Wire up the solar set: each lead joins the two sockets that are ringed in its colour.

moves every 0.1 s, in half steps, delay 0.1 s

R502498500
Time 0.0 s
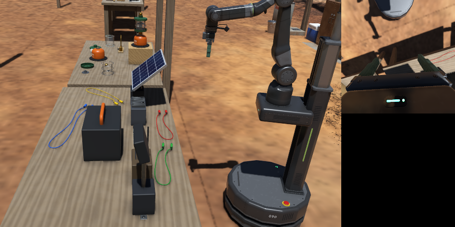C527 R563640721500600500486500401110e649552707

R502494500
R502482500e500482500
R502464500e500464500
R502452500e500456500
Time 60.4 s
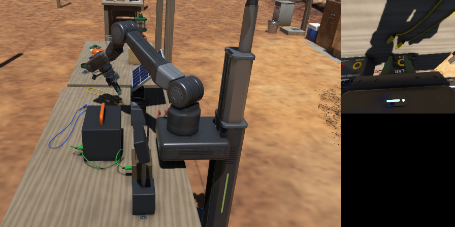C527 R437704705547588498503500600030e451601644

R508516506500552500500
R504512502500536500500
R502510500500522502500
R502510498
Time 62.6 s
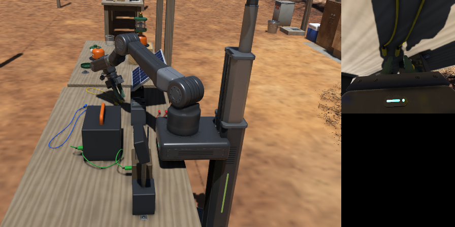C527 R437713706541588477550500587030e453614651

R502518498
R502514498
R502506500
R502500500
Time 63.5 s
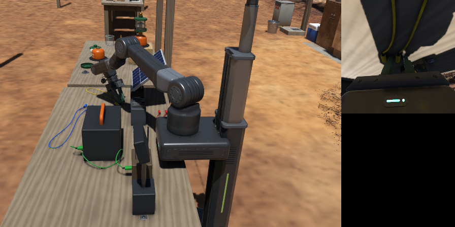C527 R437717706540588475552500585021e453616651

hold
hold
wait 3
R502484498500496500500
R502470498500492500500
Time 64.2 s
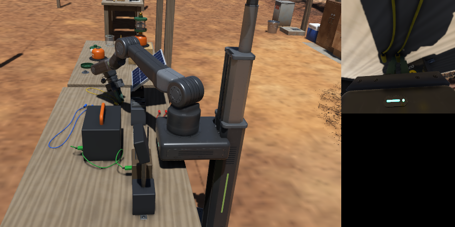C527 R437716706540588476551500586011e453616651

R502466494500476502500
R502470494502460504500
R502474498502448502500
R506480502500442500500
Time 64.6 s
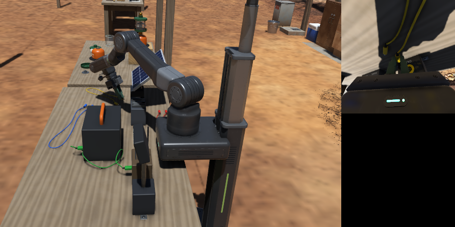C527 R437710705544589488527500596011e452606647

R508486506500444500500
R508488508500454500500
R510490506502468500500
R512494502502480500500
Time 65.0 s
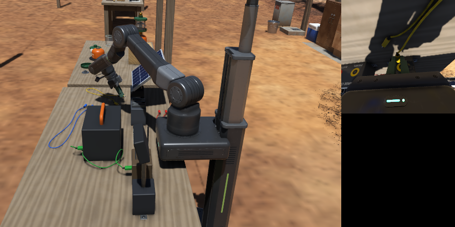C527 R439708707546589503493500600011e452599643

R512496502500490500500
R510500500
R508500500
hold
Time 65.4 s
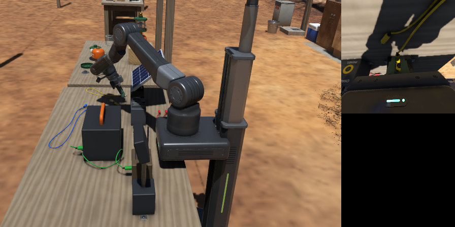C527 R441708707546589505488500599011e452598643

hold
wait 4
R510496500
R518496501
R520496503500502502500
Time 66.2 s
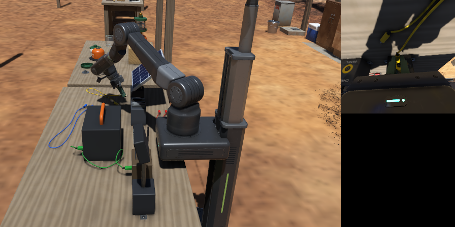C527 R442707707546589505488500599011e453597644

R518496501
R516498501
R516498499
R514498499
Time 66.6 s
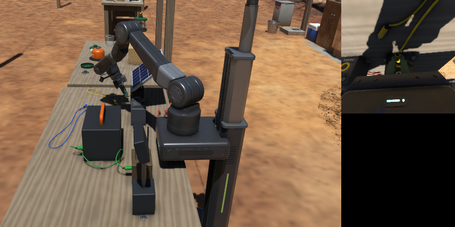C527 R445707708545589505489500599011e455595645

R516498499
R518498499500500498500
R522498499
R524498499
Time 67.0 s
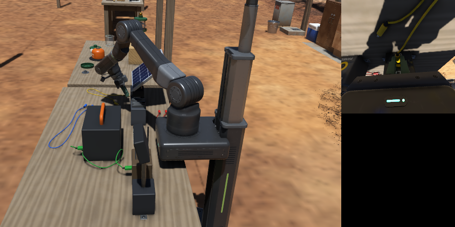C527 R446707708544590505488500599011e456594645

R526498499
R530498499
R528498499
hold
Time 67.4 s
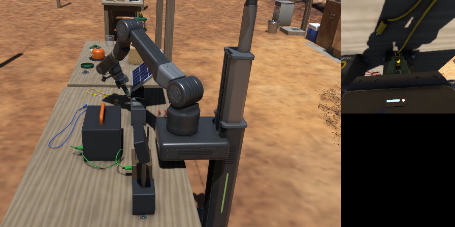C527 R448707708543590506488499599011e457593645

hold
R520498497
R510498498
R506498496
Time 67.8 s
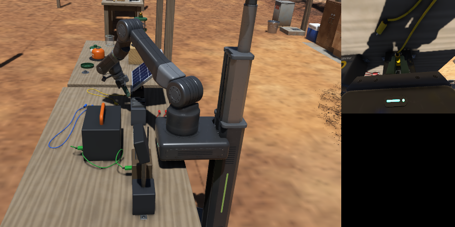C527 R448707708543590505489500599011e457593645

R504498498
R504498498
hold
hold
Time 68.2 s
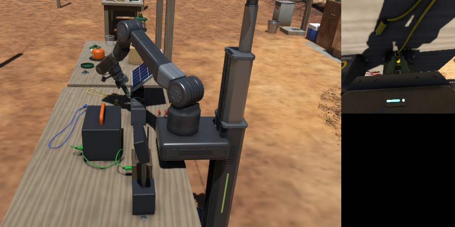C527 R448707708545589505489500599011e456594645

R502498498500500500500 B500500500
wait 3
R502498498500500500500
hold
hold
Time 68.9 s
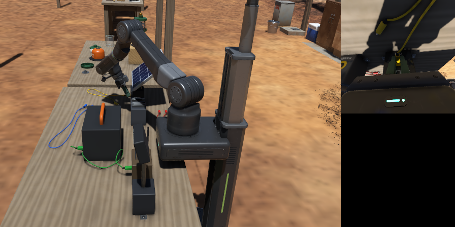C527 R448707708544590505489500599011e456594645

hold
R502498498500500500519
hold
hold
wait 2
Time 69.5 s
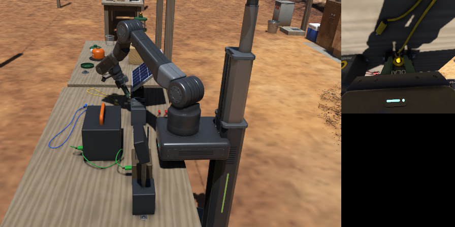C527 R447707708544589505489500599030e456595645

hold
R494478498500500498500
R482462493502504498500
R461466479502524498500
R443484466500546498500
R438508460500556498500
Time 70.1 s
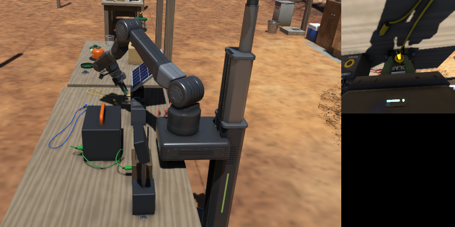C527 R441702706546589500501499600030e453596643

R448526460500554498500
R469528471498542498500
R485522483498528498500
R498516492500514500500
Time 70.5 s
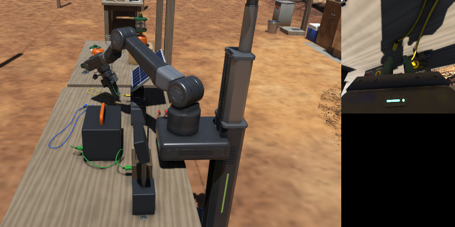C527 R431706699545588483536500593030e449606644

R502512496
R502506498
hold
hold
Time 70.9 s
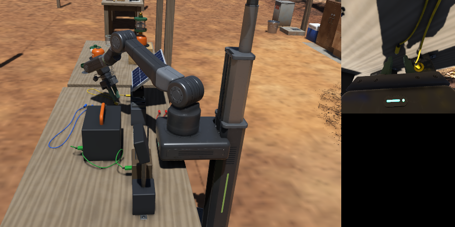C527 R431709698544588481539500592030e449607644

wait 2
R502504500500510500500
R502512500500518502500
R502522500500520502500
R500524500500518502500
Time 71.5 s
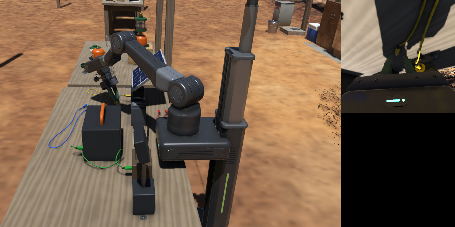C527 R431711698542588478547500588030e449610646

R502524500
R502520498500504500500
R502512498
R502506498
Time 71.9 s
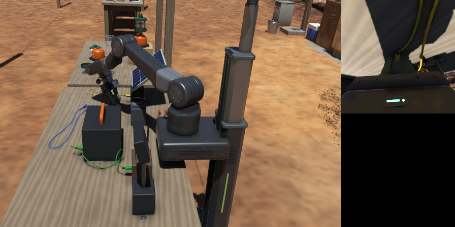C527 R431716699540588475553500585030e449614647

R502502500
hold
R502498498
hold
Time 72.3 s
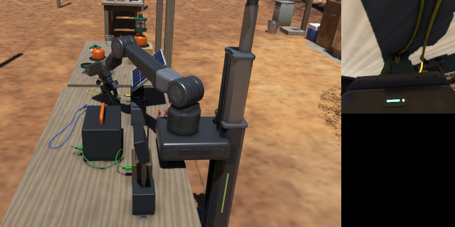C527 R431717699540588475553500585030e449615648

hold
hold
R502498498500500500470
hold
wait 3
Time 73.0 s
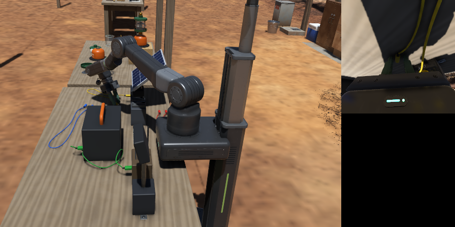C527 R431717699540588475553500585012e449615647

hold
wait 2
R500480498502494500500
R500458492502488502500
R499436476500478502500
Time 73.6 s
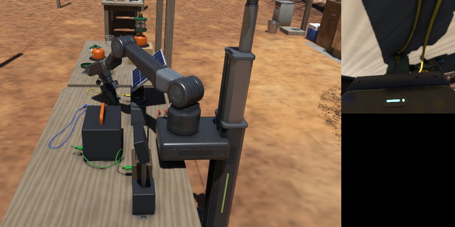C527 R431714698541588477550500587011e449610646

R502428456500468500500
R515430429500462498500
R534444409500462498500
R546470398500460500500
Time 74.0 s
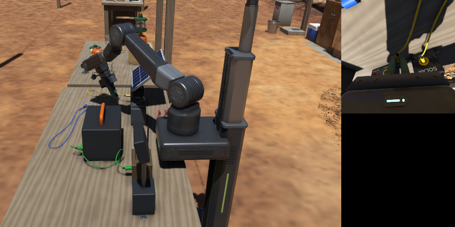C527 R433701687545588487528500596011e450588634

R548498396500460502500
R540526408500466502500
R529542429498470502500
R520540455498476500500
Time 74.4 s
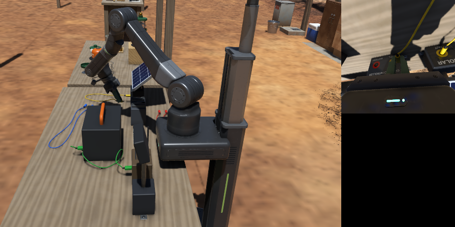C527 R442702667546589500501499600011e450577622

R515528475500482500500
R516514487500490500500
R514502495
hold
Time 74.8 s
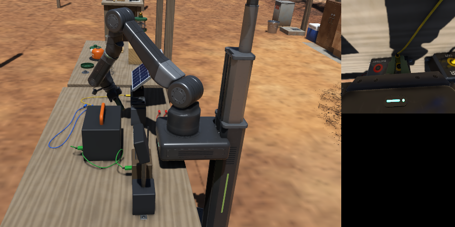C527 R445708662546589505489500599011e448577621

R504498500
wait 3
R502498498
hold
hold
R512498500500498502500
R520498501
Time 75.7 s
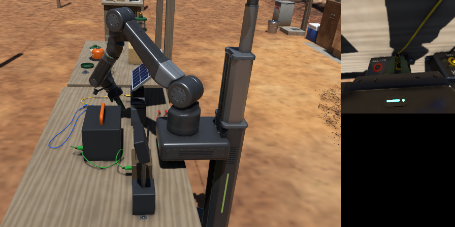C527 R445707662546589505489500599011e449577621

R522498501
R518498501
R516498499
R514496499
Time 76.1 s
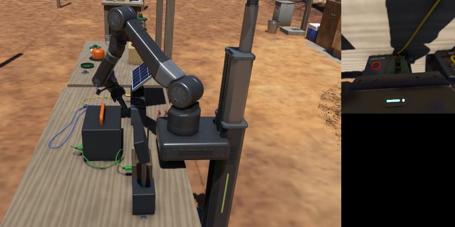C527 R449707663545589505488500599011e451576622

R514498499
R518498499
R520498499
R522498499
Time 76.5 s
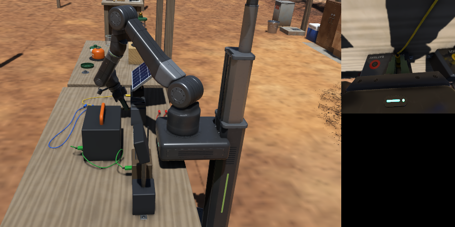C527 R451707663544590506488500599011e452574622

R526498499
R530498499
R532500501
R530498499
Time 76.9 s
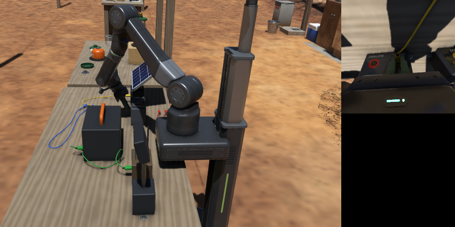C527 R452707663542590506488499599011e453573623

hold
hold
R522498499
R512498498
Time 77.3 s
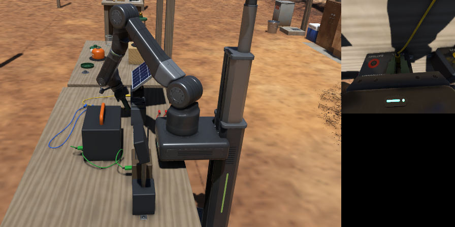C527 R452707663541591506488499599011e453573623

R506498498
R504498498
R504498498
hold
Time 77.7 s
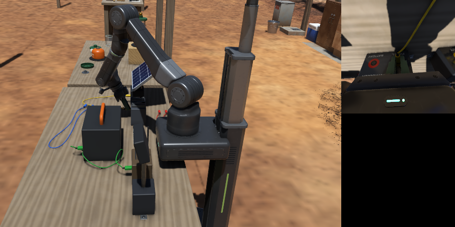C527 R452707663544590505489500599011e452574623

hold
R502498498500500500500 B500500500
hold
hold
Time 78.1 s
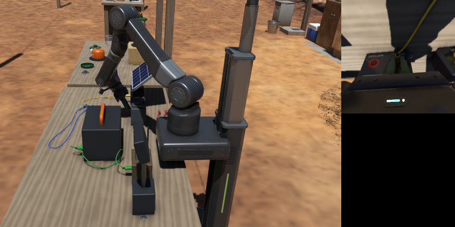C527 R452707663544590505488500599011e452574623

hold
R502498498500500500500
hold
hold
hold
R502498498500500500519
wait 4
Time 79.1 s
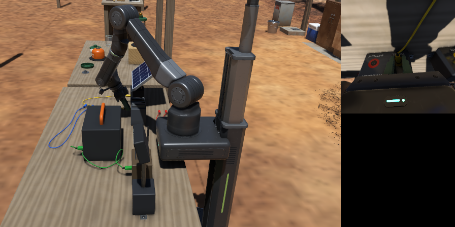C527 R452707663544590505488500599030e452575623

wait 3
R494480498500500498500
R484464499502496498500
R464464509502478498500
R445474522500458498500
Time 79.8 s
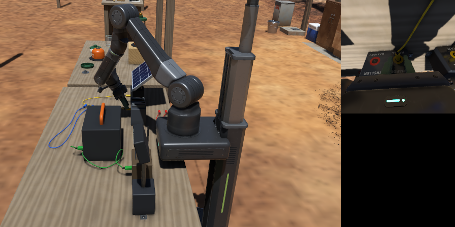C527 R450703663545589507485500599030e452572620

R419478535500440500500
R402480544500430502500
R392486548500426500500
R390498546502424500500
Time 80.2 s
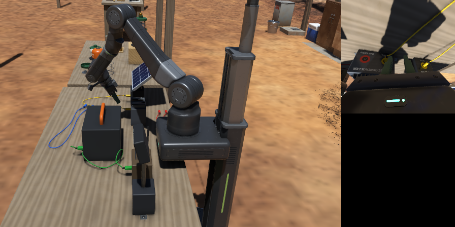C527 R431698672537589526443500582030e448575616

R390514544502426500500
R392524542504430500500
R407530536504436500500
R427532527502444500500
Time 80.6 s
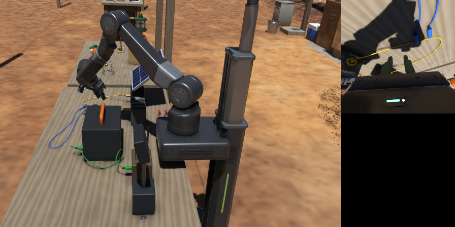C527 R407702681520588543409500541030e441583616

R455528516502458502500
R478524507502474502500
R494516500500488502500
R500512500
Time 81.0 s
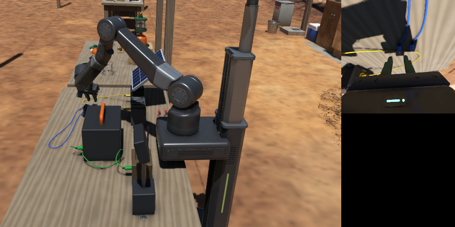C527 R398708684507588548401500515030e439588618

hold
R504500498500500500500
R504498498
hold
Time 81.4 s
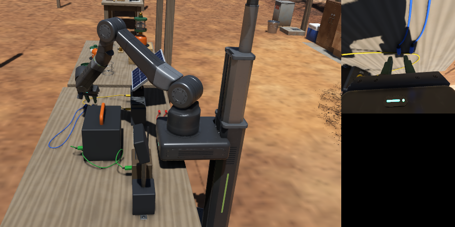C527 R398709684507588547401500514030e439588618

hold
R500506498500502500500
R498514498
R496520500500502500500
R498522500
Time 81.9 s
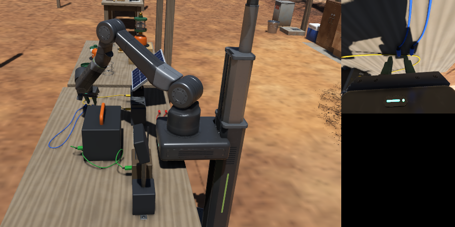C527 R397712684508588547401500516030e438591619

R500520498500502500500
R502514498
R502508498
hold
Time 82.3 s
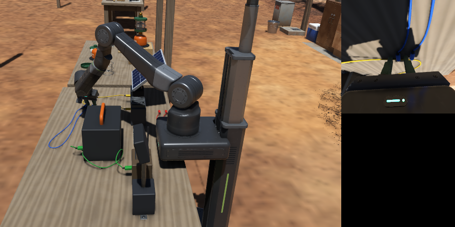C527 R397716684508588547401500517030e437594619

R502500500
hold
hold
R502498498
R502498498500500502470
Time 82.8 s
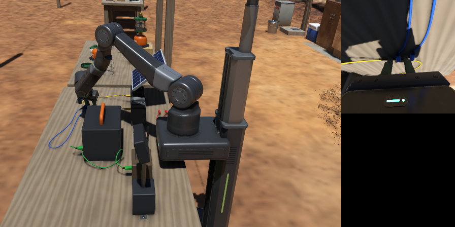C527 R397716685508588547401500517030e437594620

hold
R502498498500500500500
R502498498
hold
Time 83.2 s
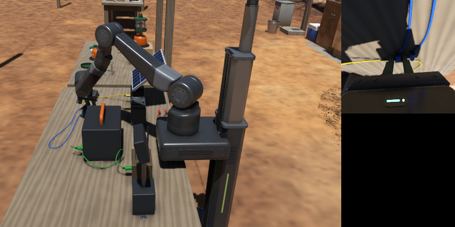C527 R397716684508588547401500517012e437594620

hold
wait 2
R502476496500504500500
R502452490500508498500
R503436466498516498500
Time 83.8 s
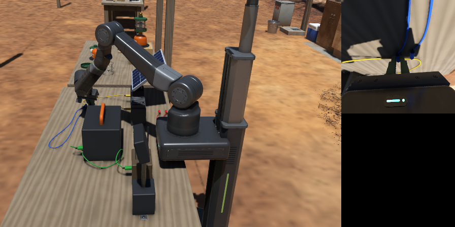C527 R397712684509588546402500519011e438591618

R502434436498524496500
R500440402496530494500
R499452378496532494500
R499462368494534494500
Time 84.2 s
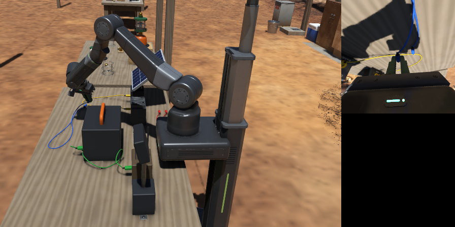C527 R397699665521589541408504539011e438581605

R499470364494534494500
R501476362494534496500
R503480360494534496500
R505484360494536494500
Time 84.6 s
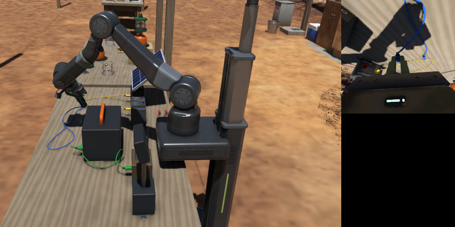C527 R397694635533589531421508560011e436576590

R505488360494538494500
R507494360494542492500
R509504360494544492500
R511524361494548492500
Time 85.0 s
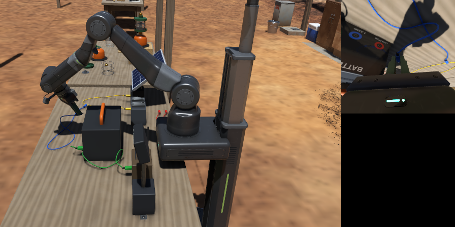C527 R398693606544588516442515580011e435576577

R513540369492552494500
R514554391490552494500
R513560419490550496500
R510548450492540498500
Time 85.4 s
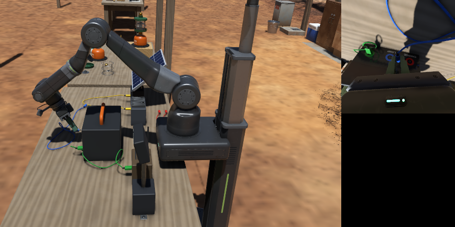C527 R401703582550586493476521595011e431583571

R509528476494528500500
R512512492496516500500
R514502499
hold
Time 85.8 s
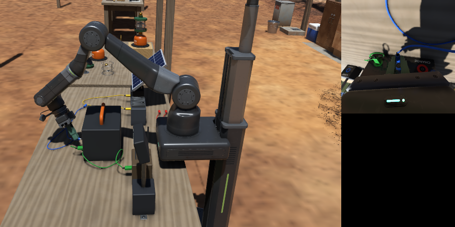C527 R403707579549586484490524596011e430584572

hold
R502500500
hold
hold
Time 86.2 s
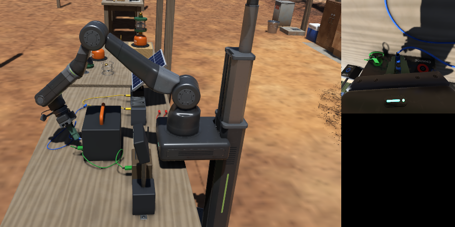C527 R403707579549586484489524596011e430584572

hold
hold
hold
hold
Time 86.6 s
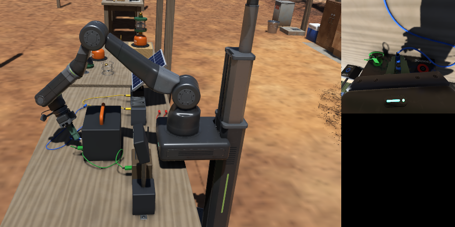C527 R403707579549586484489524596011e430584572

hold
R510498500
R518498499
R520498499
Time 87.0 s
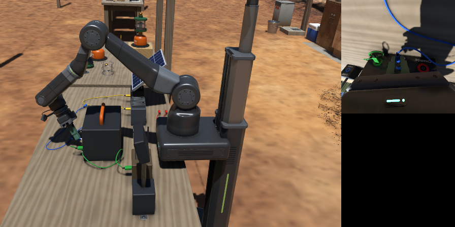C527 R405707579549586484489524596011e431583572

R518498501
R518500501
R516500501
R516498501
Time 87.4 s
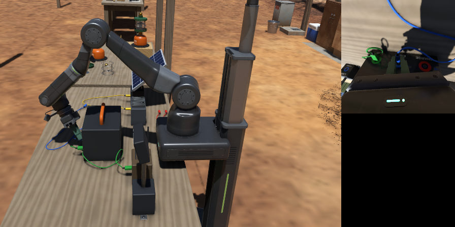C527 R407707579548586484489524596012e432581572

R518498501500500500500
R522500501
R526500501
R528500503
